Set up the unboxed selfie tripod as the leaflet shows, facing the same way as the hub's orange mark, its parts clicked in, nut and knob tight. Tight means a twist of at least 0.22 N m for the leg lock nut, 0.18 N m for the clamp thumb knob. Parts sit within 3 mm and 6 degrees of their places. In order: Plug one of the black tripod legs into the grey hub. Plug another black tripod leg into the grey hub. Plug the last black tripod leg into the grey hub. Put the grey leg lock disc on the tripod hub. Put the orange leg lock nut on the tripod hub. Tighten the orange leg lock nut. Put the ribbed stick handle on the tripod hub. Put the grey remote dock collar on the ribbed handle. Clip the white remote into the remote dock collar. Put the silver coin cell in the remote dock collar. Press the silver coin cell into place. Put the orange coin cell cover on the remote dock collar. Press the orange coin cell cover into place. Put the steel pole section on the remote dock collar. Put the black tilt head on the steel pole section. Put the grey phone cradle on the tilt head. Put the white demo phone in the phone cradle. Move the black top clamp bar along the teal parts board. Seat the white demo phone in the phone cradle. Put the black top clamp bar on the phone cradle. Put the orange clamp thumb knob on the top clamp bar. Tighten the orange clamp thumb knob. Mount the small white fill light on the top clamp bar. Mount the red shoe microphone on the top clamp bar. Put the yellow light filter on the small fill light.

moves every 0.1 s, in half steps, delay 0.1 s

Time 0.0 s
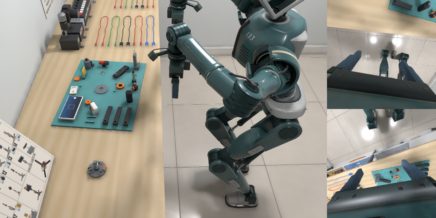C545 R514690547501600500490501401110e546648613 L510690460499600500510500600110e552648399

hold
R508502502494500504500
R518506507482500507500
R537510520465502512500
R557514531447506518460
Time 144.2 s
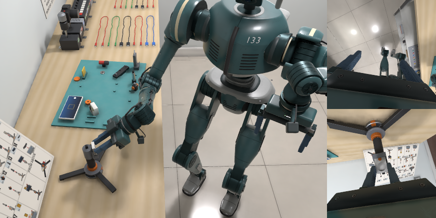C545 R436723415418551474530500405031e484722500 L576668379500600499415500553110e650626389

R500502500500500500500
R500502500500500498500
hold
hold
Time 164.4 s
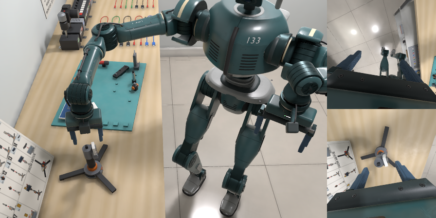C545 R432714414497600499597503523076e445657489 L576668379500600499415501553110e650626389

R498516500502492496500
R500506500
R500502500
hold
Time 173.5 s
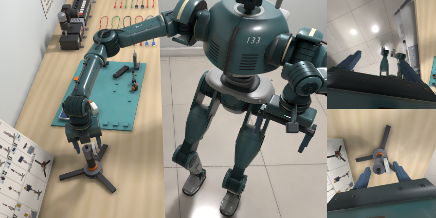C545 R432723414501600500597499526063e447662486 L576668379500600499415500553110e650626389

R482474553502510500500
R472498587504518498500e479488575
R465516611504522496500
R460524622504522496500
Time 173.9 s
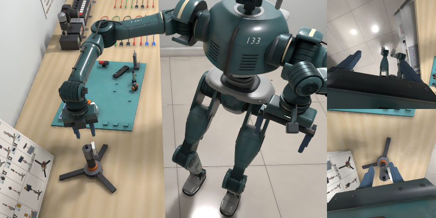C545 R427719428501600502599498517042e443658497 L576668379500600499415500553110e650626389

R460528626506522498500
R460530626506524498500
R460530628506524496500
R460528628506524496500
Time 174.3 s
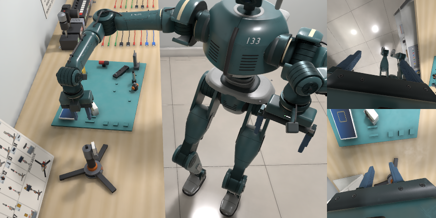C545 R418725455503600505600497499042e441659519 L576668379500600499415500553110e650626390

R462528626506524498500
R460528626506524498500
R460530628508524498500
R460530628508524498500
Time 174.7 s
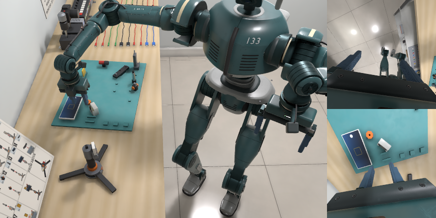C545 R410731482506599508598495482042e445659537 L576668379500600499415500553110e650626389

R462528626508524498500
R460528624506524500500
R460528626506524500500
R460528626508524500500
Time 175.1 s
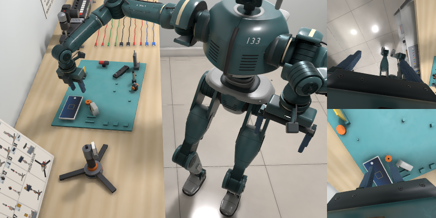C545 R401737509509599512593496464042e449657548 L576668379500600499415500553110e650626389

R460528626508524500500
R462528622506522500500
R465530617506522500500
R470532597506518500500
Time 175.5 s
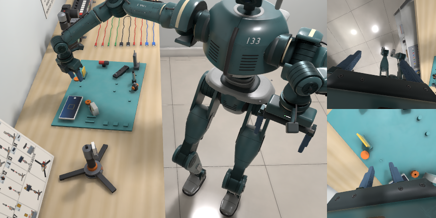C545 R392744539512598515584498446042e450658550 L576668379500600499415500553110e650626389

R479532569506512500500
R488526540504506502500
R495516516e491506486
R498508504500502500500
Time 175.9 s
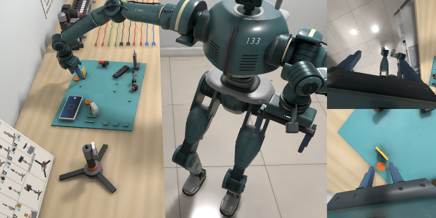C545 R389749549512598517581500441042e449661546 L576668379500600499415500553110e650626390

hold
hold
hold
hold
hold
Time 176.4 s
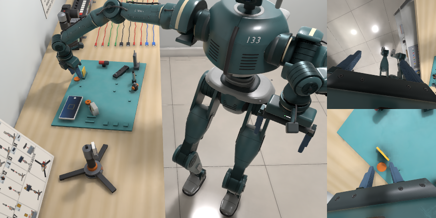C545 R389750549513598517581500441042e448661545 L576668379500600499415500553110e650626389

hold
R500502500
R498506500
R496508498500498500500
R496510498
R496510498
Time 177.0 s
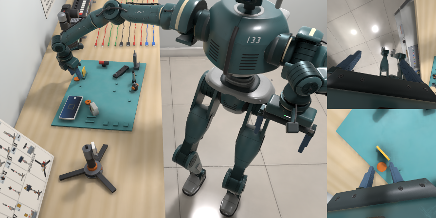C545 R388751549513598517581500441042e448662544 L576668379500600499415500553110e650626389

R498512498
R498512500
R500512500
R500510500
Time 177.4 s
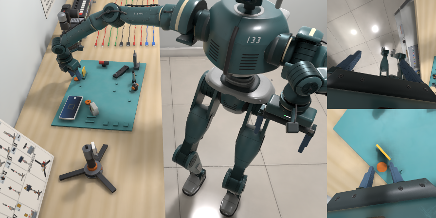C545 R388754549512598517581500442042e447665541 L576668379500600499415500553110e650626389

R500510500
R500512500
R500512498
R500512500
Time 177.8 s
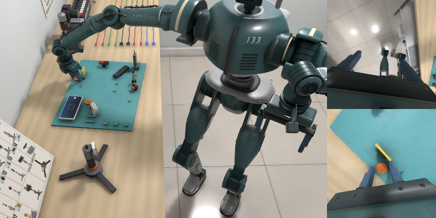C545 R388756549512598517581500442042e447666540 L576668379500600499415500553110e650626389

R500500500
hold
hold
hold
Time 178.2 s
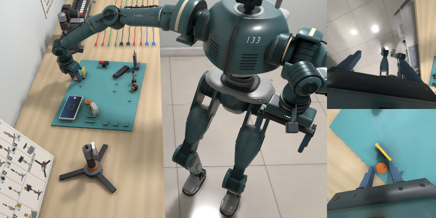C545 R388756549512598517581500442042e447666540 L576668379500600499415500553110e650626389

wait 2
R500498500
R500496502500500498460
R500496500500500498460
R500500500500500500462
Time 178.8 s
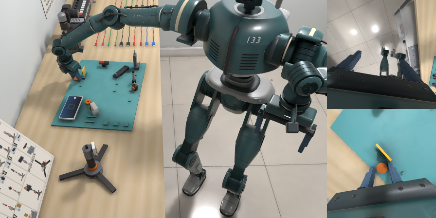C545 R388755549513598517581499442033e447666540 L576668379500600499415500553110e650626389

hold
hold
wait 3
R500492500
R500480498
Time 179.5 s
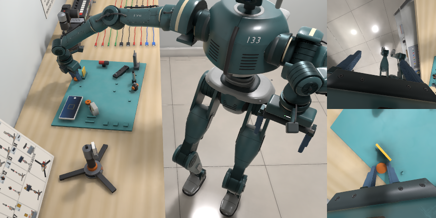C545 R388755549513598517581500442029e447666540 L576668379500600499415501553110e650626389

R505464484500504506500
R514454467497506512500
R524452447493510518500
R531456429491514524500
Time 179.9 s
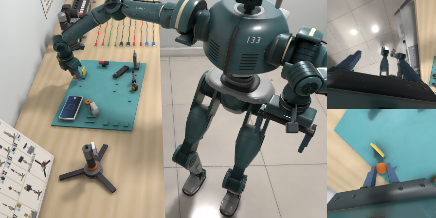C545 R390747544507599516579504439029e449659548 L576668379500600499415501553110e650626389

R538458410489516530500
R545458394486520535500
R549460384482522537500
R551462382480522537500
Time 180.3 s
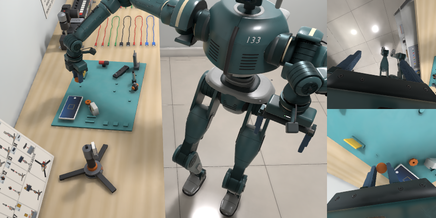C545 R398738524485599507568516428029e457650561 L576668379500600499415501553110e650626389

R551466382478522537500
R554468378476522537500e498506500
R554472378474520535500e485518485
R552474378472520537500
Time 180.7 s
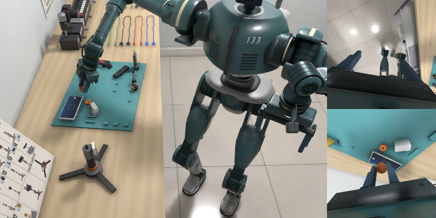C545 R410730499459591496551519416029e460649564 L576668379500600499415501553110e650626389

R551476380470520537500
R553480380468518535500
R554484378466516535500
R556486376464516534500
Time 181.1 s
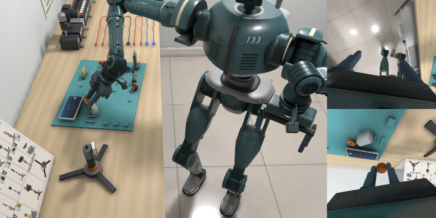C545 R422726473437576485535511407029e452655553 L576668379500600499415501553110e650626389

R558488376462516532500
R558492378462512532500e474566359
R557496380462510532500
R557498380461508530500
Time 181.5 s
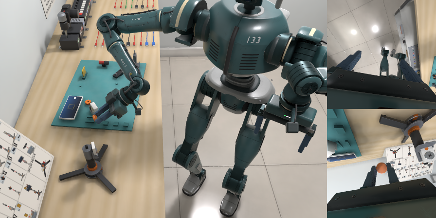C545 R434724447419553475525493403029e443668526 L576668379500600499415501553110e650626389

R557504384461508528500
R551506392465504526500e540560380
R534506411471502521500e538540408
R509504434479500515500e529524441
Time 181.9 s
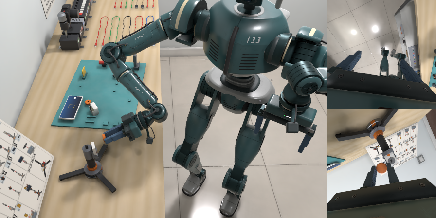C545 R445725421409525468524470408029e451685493 L576668379500600499415501553110e650626389

R492504462490500508500e513510473
R485502483
R486500493
R492500500500500500500
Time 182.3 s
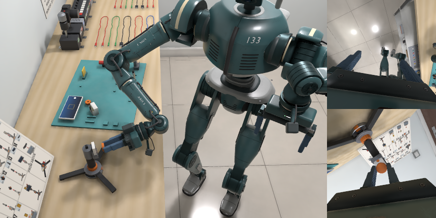C545 R443725416408520467525466409029e453686489 L576668379500600499415501553110e650626389

R498500500
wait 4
R498500500
R494500500
R490498500500498500500
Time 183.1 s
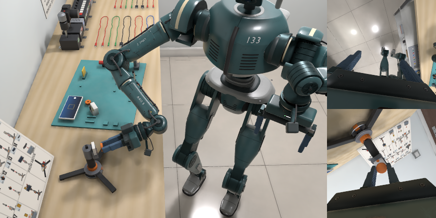C545 R442725416408520467525466409029e452686490 L576668379500600499415500553110e650626389

R488498499
R488498499500498500500
R488500499500498500500
R490500500
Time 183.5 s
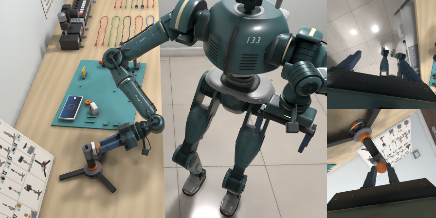C545 R440725416408520466526466410029e452685491 L576668379500600499415500553110e650626389

R492500498
R494500498
R494500498
hold
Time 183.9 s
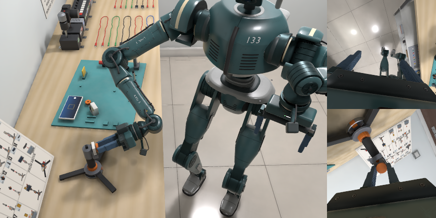C545 R438725415408520466526466410029e451685492 L576668379500600499415500553110e650626389

R496500498
R494500498
R500500500
hold
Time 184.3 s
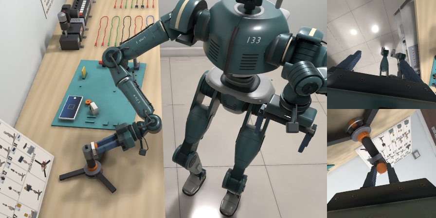C545 R438725415408521466526466410029e451685492 L576668379500600499415500553110e650626389

hold
hold
hold
hold
R498500500
hold
R498500500
hold
hold
R498500500
hold
R496500500
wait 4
R498500500
hold
R500500500
hold
R500500500
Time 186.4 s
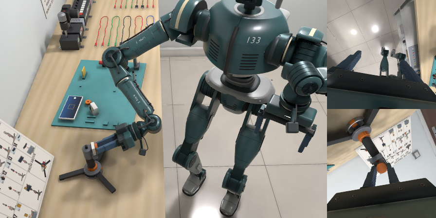C545 R438725415408520466526466410029e451685492 L576668379500600499415500553110e650626389

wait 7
R502500500
hold
R500500500
hold
hold
hold
R498500500
hold
hold
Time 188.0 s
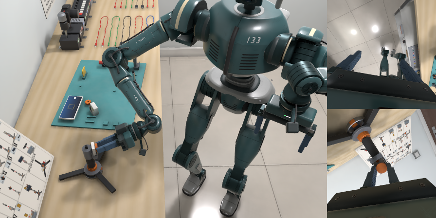C545 R438725415408521466526466410029e451685492 L576668379500600499415500553110e650626389

hold
R500500500500500500513
hold
hold
hold
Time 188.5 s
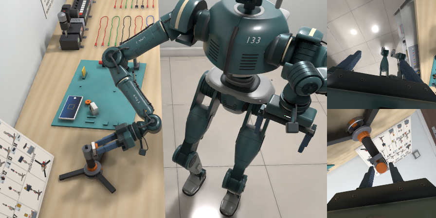C545 R438725415408521466526466410042e451685492 L576668379500600499415500553110e650626389

R504500502
R512498505
R520494507498502494500
R524490509495504486500
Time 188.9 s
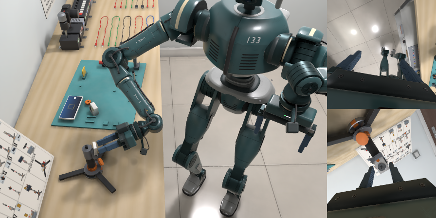C545 R440725416408521466526466410042e451685492 L576668379500600499415500553110e650626389

R516490507487508471500
R502492502482512453500e489488520
R488492497479518443534e485482523
R482490495479524439500e487482521
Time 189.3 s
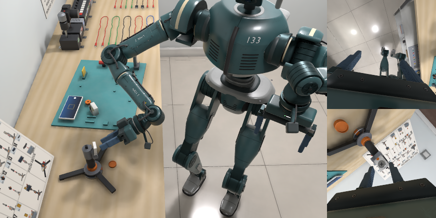C545 R442722417414541469509452413042e450684495 L576668379500600499415500553110e650626389

R482490493479528437500e491486518
R482488495481532437500e491484512
R484490495485534437500
R486488495489538439500
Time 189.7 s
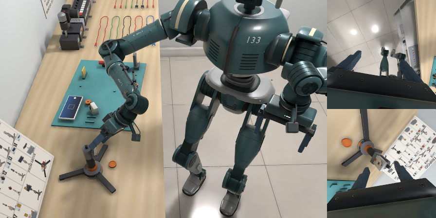C545 R438720416435573477466445424074e448681498 L576668379500600499415500553110e650626389

R486488497493542442500
R486486497497544442500
R488484495501546444500
R490484496504546446500
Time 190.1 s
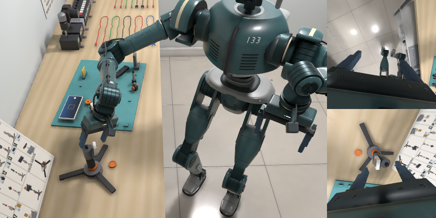C545 R435717415467594489424467444076e448679495 L576668379500600499415500553110e650626389

R492488496508542454500
R492498498508536464500
R494504498505526476500
R496510500505512488500
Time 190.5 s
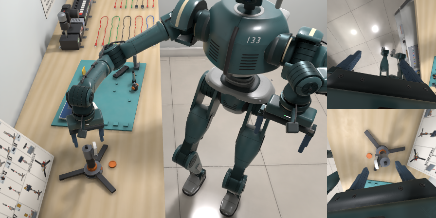C545 R433715414497600499405497469076e450677486 L576668379500600499415501553110e650626389

R498510500502504496500
R500506500
hold
hold
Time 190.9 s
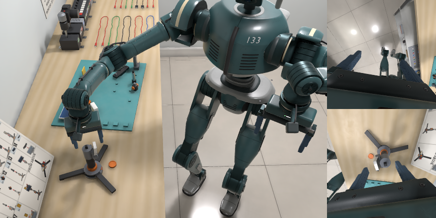C545 R433717414500600501404500472076e451678484 L576668379500600499415500553110e650626389

R498510500
R498520498e500500502
R498532498500500498500
R498538500
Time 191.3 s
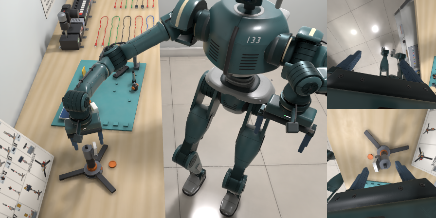C545 R432720414500600501404500472076e451678485 L576668379500600499415500553110e650626389

R500542500
R500538500
R500528500
R500518500
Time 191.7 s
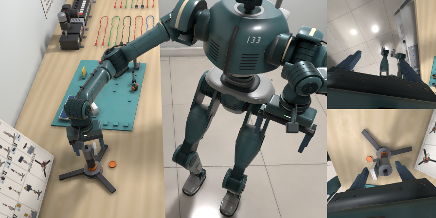C545 R432728414501600501404501472076e452681485 L576668379500600499415500553110e650626389

R500508500
R500504500
hold
R500500500500500500460
R500500500500500500460
